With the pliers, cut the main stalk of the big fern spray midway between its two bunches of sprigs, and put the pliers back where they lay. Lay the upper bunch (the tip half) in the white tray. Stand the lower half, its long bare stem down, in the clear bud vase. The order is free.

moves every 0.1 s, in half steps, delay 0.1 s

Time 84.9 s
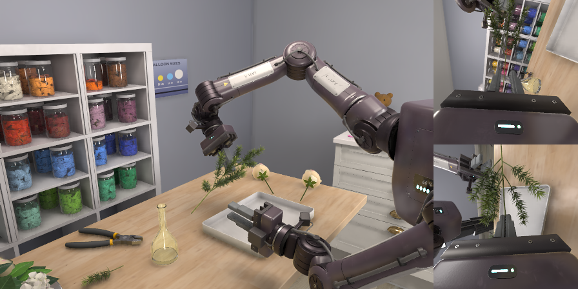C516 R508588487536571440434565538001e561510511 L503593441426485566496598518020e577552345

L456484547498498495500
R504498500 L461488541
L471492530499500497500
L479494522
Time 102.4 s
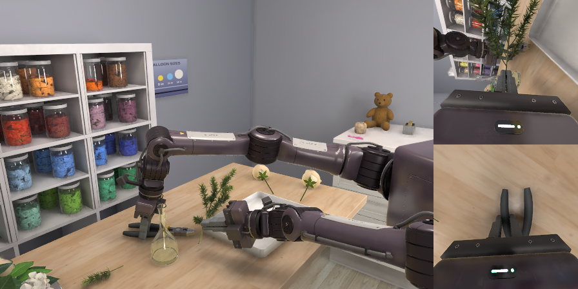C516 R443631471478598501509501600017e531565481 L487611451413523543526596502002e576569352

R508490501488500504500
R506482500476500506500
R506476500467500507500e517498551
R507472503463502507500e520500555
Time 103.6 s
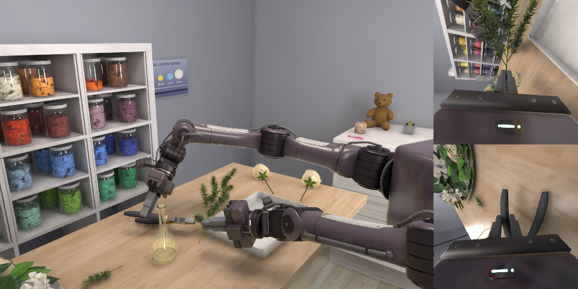C516 R443616475466564431504574567017e543573511 L487611452413523543526596502002e576569352

R508478512456496502500 L503498499
R507476520456496502500e487512484
R508474524457496505500e486514482
R510472530460498504500
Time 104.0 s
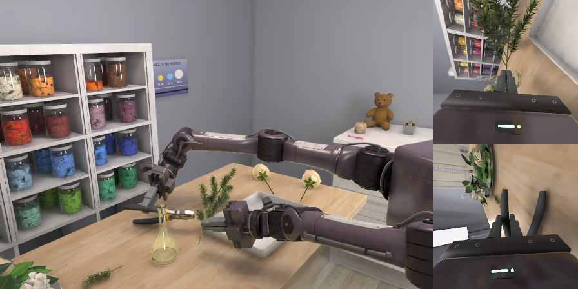C516 R443612480467537413500592539017e542576509 L487611452413523543526596502002e576569352

R513472528463498503500
R527480519473498503500 L503498497
R543488506485498501500
R546492496494500500500
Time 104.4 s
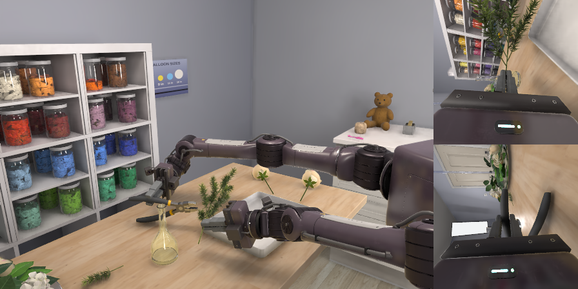C516 R447608485468518407498598519017e543579511 L487611451413523543526596502002e577569352

R543494493
R529496492
R514496492 L503498499
hold
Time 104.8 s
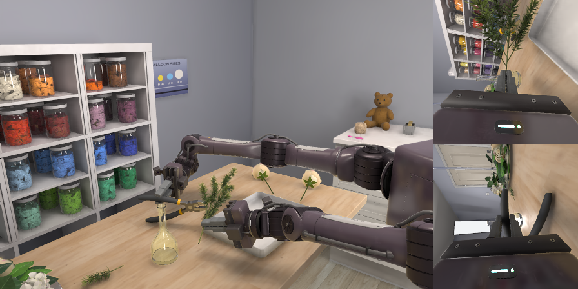C516 R452608484467518407499598519017e545581514 L487611451413523543526596502002e577569352

hold
hold
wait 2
R508494495499498502500e506502507 L498502499
R508492495499498504500e507504509 L494506500
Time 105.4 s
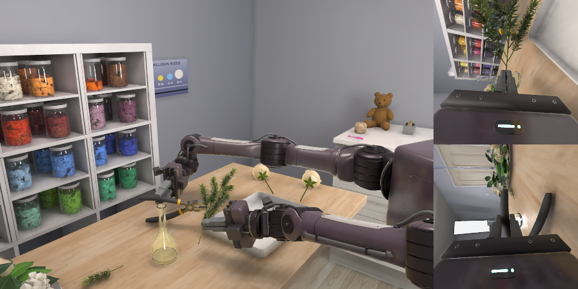C516 R452608484468517407498598519017e546581515 L487611452413523543526596502002e576569352

R508492495500500504500e504506506 L491510501
R508492495500500504500e503504503 L491510501
L489508500
L489508502
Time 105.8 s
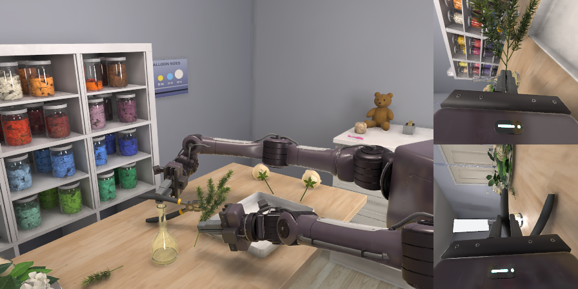C516 R453607484468517407495598519017e548582517 L484613452413523543526596502002e576570354

L484506502
L481502504
L481500504
L479500505
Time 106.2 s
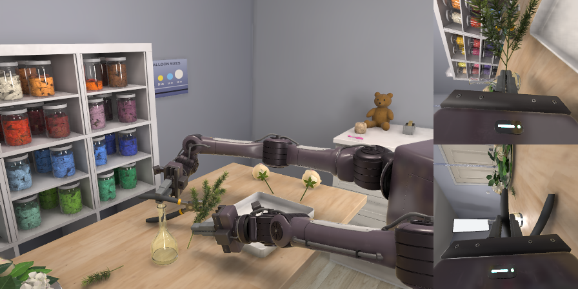C516 R453607484468517407495598519017e548582517 L479615453413523543526596502002e575572358

L479502505
L483502504
hold
hold
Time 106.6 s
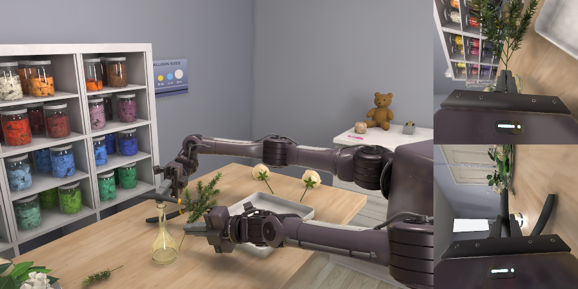C516 R453607484468517407495598519017e548582517 L475616454413523543526596502002e575574361

L501496496
hold
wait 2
R508496495
R509496493
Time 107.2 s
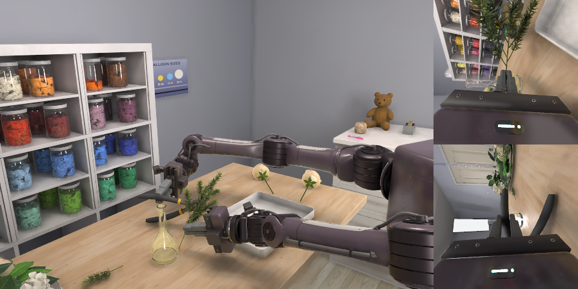C516 R453607484468517407495598519017e548582517 L475615454413523543526596502002e575574361

hold
R511496494
hold
hold
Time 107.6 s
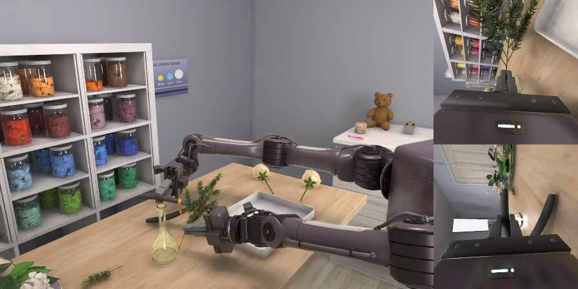C516 R453607484468517407494598520017e548582517 L475615454413523544526596502002e575573361

hold
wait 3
R507502494498502493500
R506506496498502489500e498502499
R505510498496502483500
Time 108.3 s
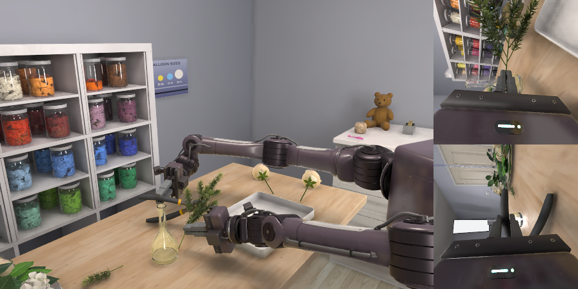C516 R453608484468518407498598519017e548582517 L475615454413523544526596501002e575573360

R504512500497504480500
R505512498497504480500
R507512498496504481500
R507512498498504484500
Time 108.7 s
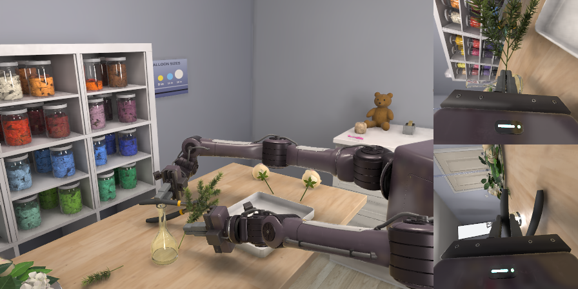C516 R452611484468520407512598517017e547582516 L475615454413523544526596502002e575574361

R508516497498502482500
R510522497500502478500
R510524497500504478500
R510530497499504476500
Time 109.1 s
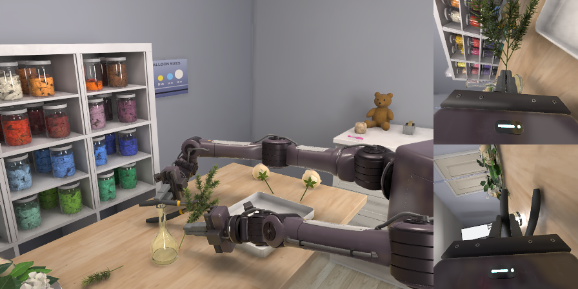C516 R452612485467520408517597515017e546582515 L475615454412523543526596502002e575574361

R509534499500502472500
R509534499
hold
hold
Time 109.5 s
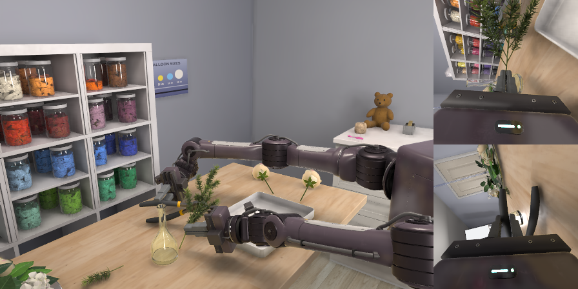C516 R452612484468519407521597513019e545582514 L476615454413523543526596501002e575574362

hold
R506528500508502486500
R504522500507502492500
R505510498506500500500
R503498497507498509500
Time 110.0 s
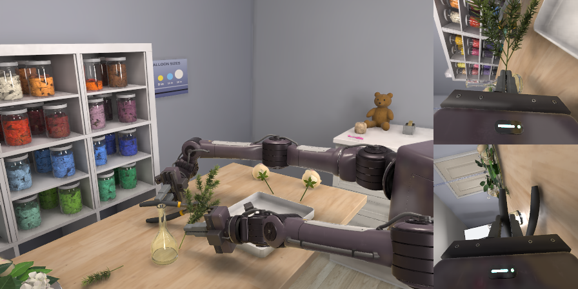C516 R453612484468520407519597514018e546582515 L476616454413523543526596501002e575574361

R507488494507498516500
R507480492504496519500
R507478492502496518500
R508482495501498513500
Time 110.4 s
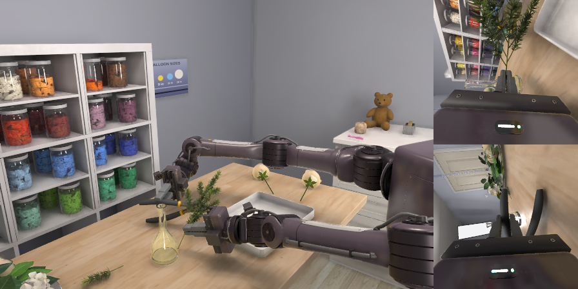C516 R452611484468520407508598518017e547582516 L475616454413523543526596502002e575574361

R510490495500500506500
hold
hold
L503498499
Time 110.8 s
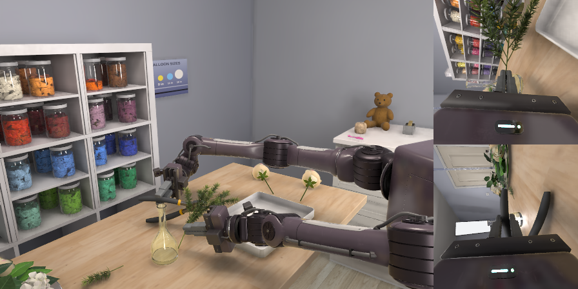C516 R453609484468518407501598518017e548583517 L475615454413523543526596502002e575574361

hold
hold
hold
R494498489 L508490484
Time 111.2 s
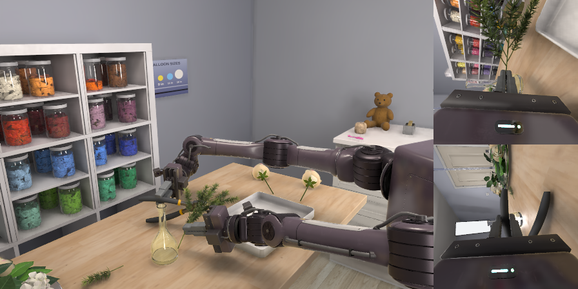C516 R453608484468518407501598518017e548583517 L475615454413523543526596502002e575574361

R477500481499500497500 L512480468
R467500474500500496500 L513472456
R463500473501502496500 L516468448
R470504478510502497500 L516464448504502500500
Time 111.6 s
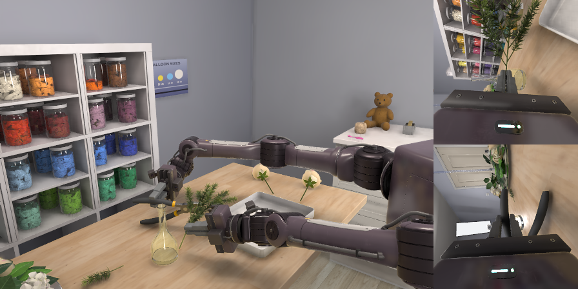C516 R446609480469519407504598518017e542580510 L477611447413523543526596502002e577569352

R482508485520502499500 L514458452509506499500
R493512491530504499500 L508454458518510498500
R502516494539504500500 L501448464528514500500
R505516498543502500500 L498448465535516498500
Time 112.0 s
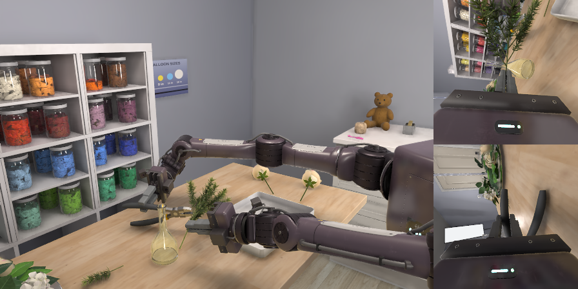C516 R441612477467535412505593536017e541576509 L478602437415519550528596510002e580566339

R506516496544502498500 L500446468535518498500
R505516491544502498500 L498444467535518498500
R507518494543502500500 L498444467537518499500
R507520494541500499500 L498444467537518499500
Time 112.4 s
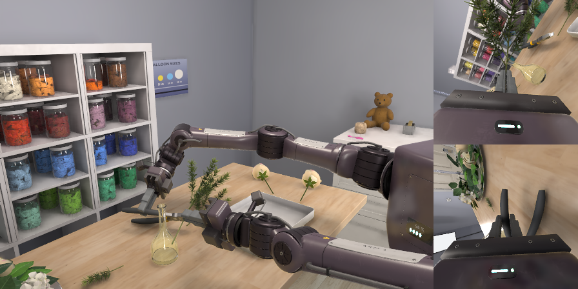C516 R441616477466560427506578562017e542571509 L477592431422507562531590529002e583569332

R506524496542500497500 L498446467537518497500
R505522493544500498500 L497446469537518497500
R505522491543500495500 L498448471536514495500
R506522490542500492500 L499454480536510490500
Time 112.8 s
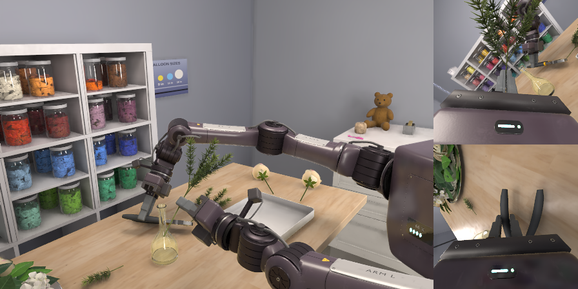C516 R441622476467583454507550586017e540566505 L476578423432487573540577550002e585578327

R504522489542498491500 L498462493535508486500
R505522491541498488500 L498472506536504480500
R507520494540500490500 L495478513533498476500
R506518496540500492500 L497484520529496475500
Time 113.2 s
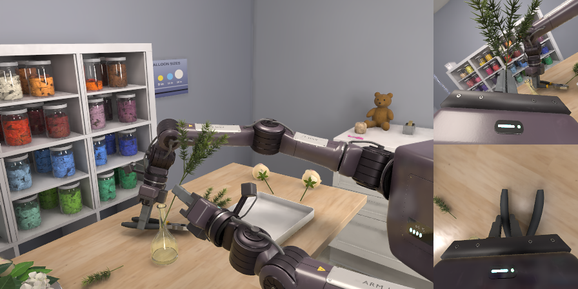C516 R441627475473594479508523597017e535563493 L475572422434477571550558565002e584582328

R507512498536500495500 L499488525528496472500
R510500497526500499500 L498488523528496472500
R511494498516500502509 L498488523530496473500
L500488523527496474500
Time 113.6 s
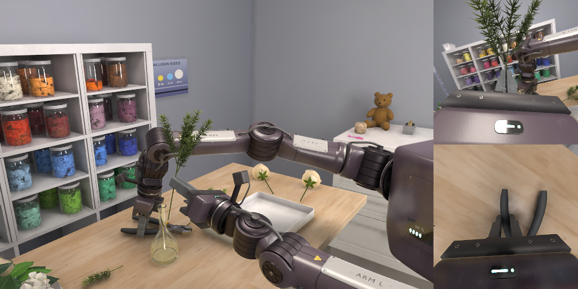C516 R441630474476597506509496600017e532561481 L473569427426477563558526577002e582587334

R506496500504500501500 L498490521525496475500
R494496493502500507500 L499492513520496482500
R481496484502498511500 L501496509513498488500
R461496479503494520500
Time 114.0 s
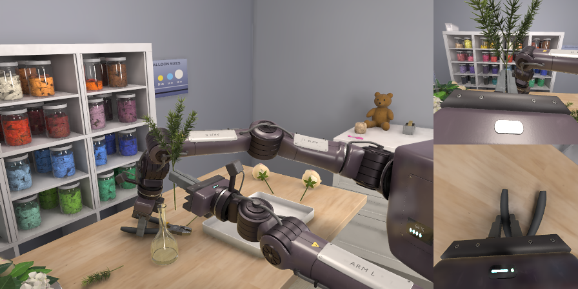C516 R439630474473596508509494599018e531562481 L472567432421479557558503581002e581589337

R444496472502492529500
R438494472501494530500
R436492471501494530500e493514478
R435494468500492532500e492516477
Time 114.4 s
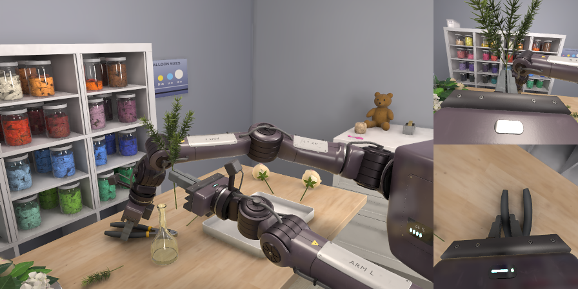C516 R428629469457590508505494600018e531564480 L472567432420480557558501582002e581590338

R435494468500492532500
R438492472501494530500
R445494475500494528500
R468496483492496516500
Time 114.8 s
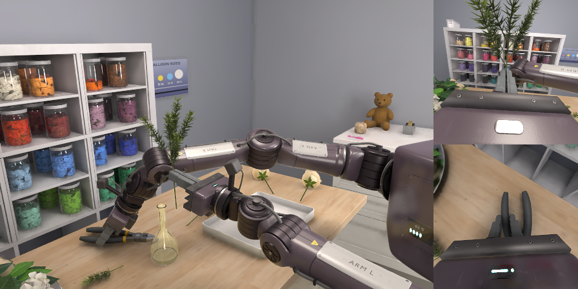C516 R413629462438578505501494600018e530567476 L472567432420480557558501581002e581589338

R490496492484498502500
R501496498484500498500
R506498500488500498500
R509498499494500498500
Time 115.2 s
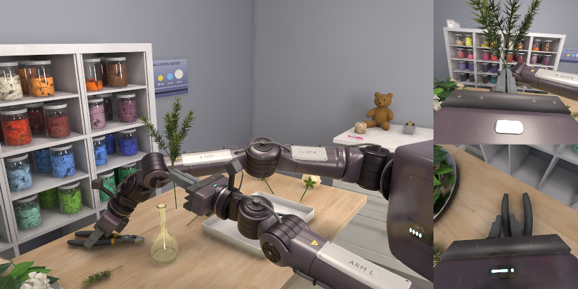C516 R407629460434575496500505600018e529572472 L472567432420480557558501581002e581589338

hold
hold
hold
hold
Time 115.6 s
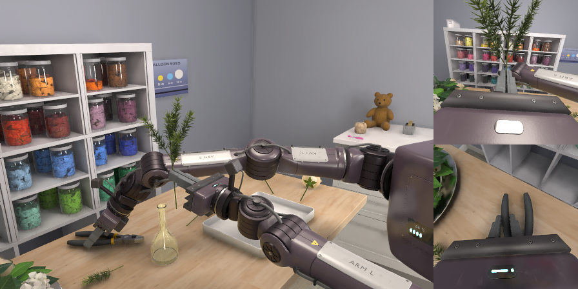C516 R407629460434575495500506600018e529572471 L472567432420480557558501581002e581589338

hold
R510498495498496499500
R512498492498490499500
R513498488500486500500
R514498486500482500500
R514498482498480499500
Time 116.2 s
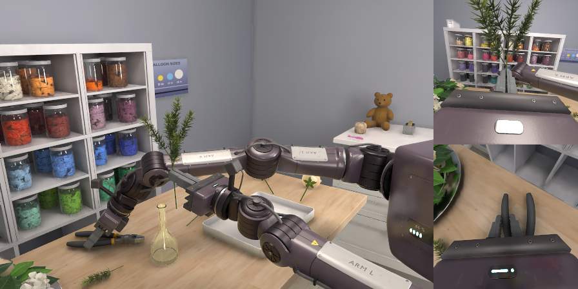C516 R407629458435575491493506600018e529572473 L472567432420480557558501581002e581589338

R513498484498480499500
R512498485500484500500
R510498491499490502500
hold
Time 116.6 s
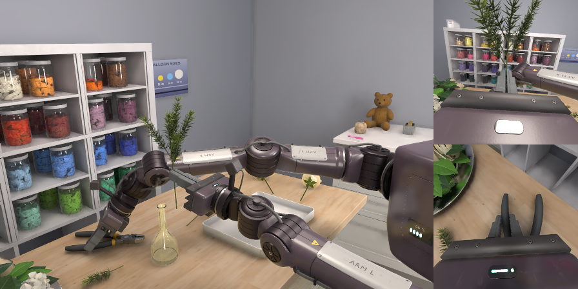C516 R408629455437576482479506598018e529571474 L472567432420480557558501581002e581589338

R509496499498498499500
hold
R507498498
hold
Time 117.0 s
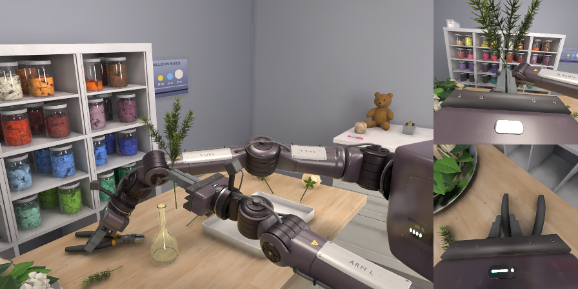C516 R409629454438576480477506597018e529571475 L472567432420480557558501581002e581589338

hold
hold
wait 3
R507498498499500502514
hold
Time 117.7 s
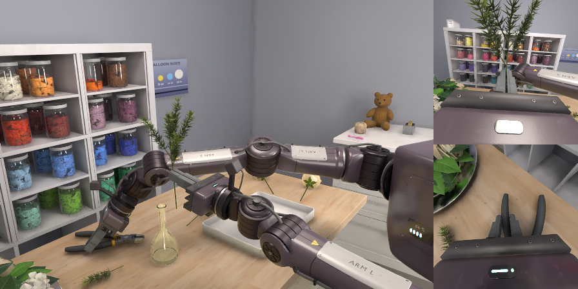C516 R409629454437576481477506597018e529571475 L472567432420480557558501581002e581589338

hold
R508498501
hold
hold
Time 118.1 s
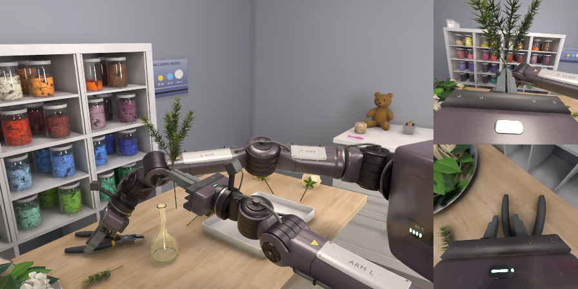C516 R408629454437575480477506597032e529571476 L472567432420480557558501581002e581589338

hold
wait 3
R509490499
R513474501
R518456503
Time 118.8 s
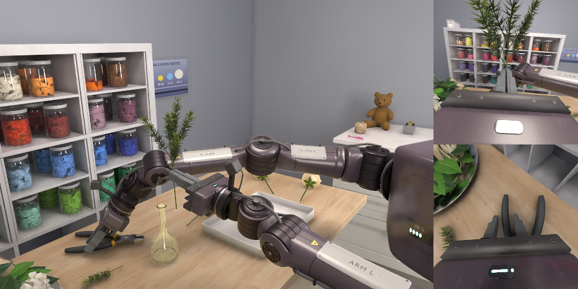C516 R409627454437575480477506597032e529570477 L472567432420480557558501581002e581589338

R527444508498498499500
R524452509
R515476506
Re494514483
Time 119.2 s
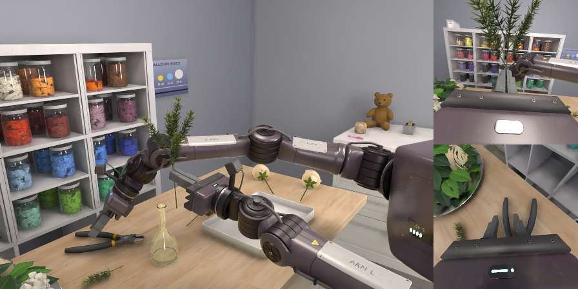C516 R412618456437575479476507597032e531565483 L472567432420480557558502581002e581589338

Re492524482
Re492524477
hold
Re493518478
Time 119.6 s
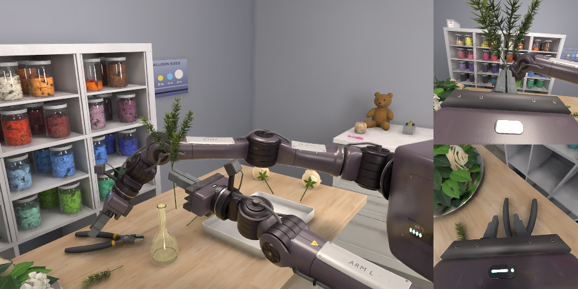C516 R412619456438575479476507597032e530568482 L472567432420480557558501581002e581590338

hold
Re493518478
hold
Re493514478
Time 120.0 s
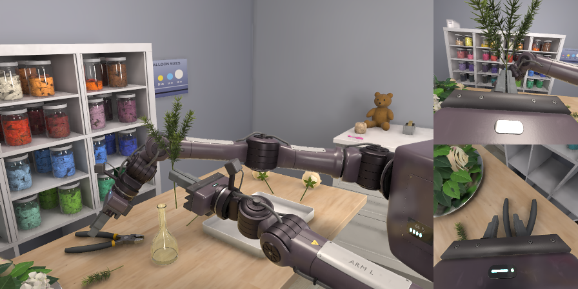C516 R412618456437575479476507597032e530571480 L472567432420480557558501581002e581589338

hold
Re497514486
R510496497
Re498514493
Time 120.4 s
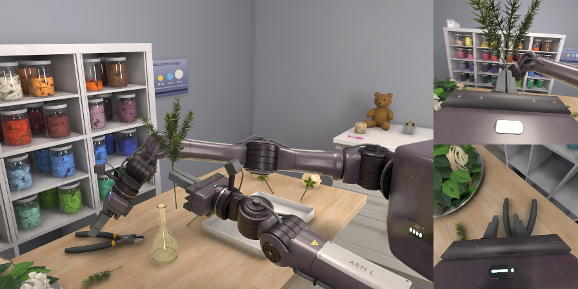C516 R412619456438575479476507597032e529574480 L472567432420480557558501581002e581589338

Re497518492
hold
R518494505498498499484e501520509
R540482520494496500500e511534554
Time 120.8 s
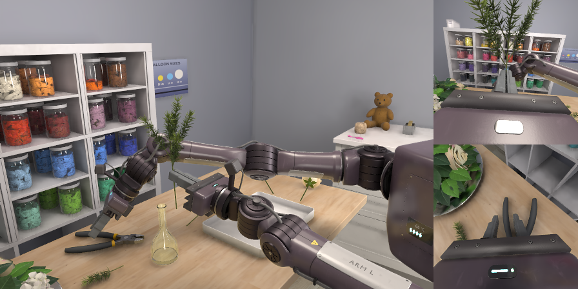C516 R413618456438575478476508597032e530579482 L472567432420480557558501581002e581589338

R560476538491494501500e525536585
R579476550489492500500e538532596
R594480556485488499500e549526600
R601480561484486498500e564518602
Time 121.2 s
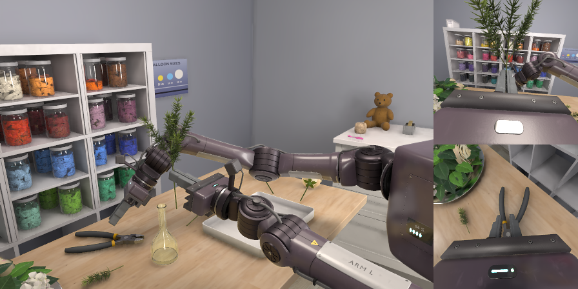C516 R428614467439573469470515594016e539587504 L472567432420480557558502581002e581589338

R605482562484486498500
R603482561484486498500
R604482564486486497500 L503498499
R605484562494482498500 L495498509
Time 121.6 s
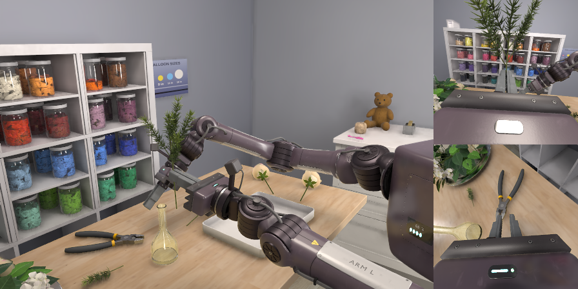C516 R450610481444570456461525589016e558585526 L472567432420480557558501581002e581589338

R607488556503476497500 L486498520
R597496544518470498500 L478500530
R578504530534466500500 L471502536
R560510517542464501500 L468504537
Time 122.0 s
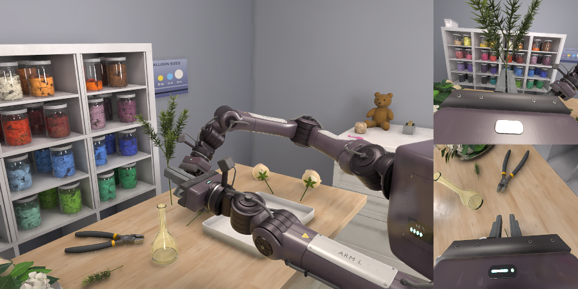C516 R470609491453576455443513581016e575569535 L467567439421479557558502581002e578588347

R549514512546464503500e497484497 L468504537
R543512510548466504500e507452494 L474502535
R541508510548470504500e512422485 L482498530
R538504506542474503500e509430482 L492496514
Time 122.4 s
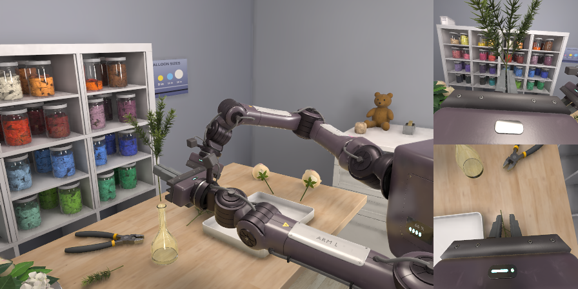C516 R478612494461588474425485564016e577558534 L459569447421480557558501581002e575587360

R531504503533476502500 L501496503
R521504502523484502500
R514502503515490501500
hold
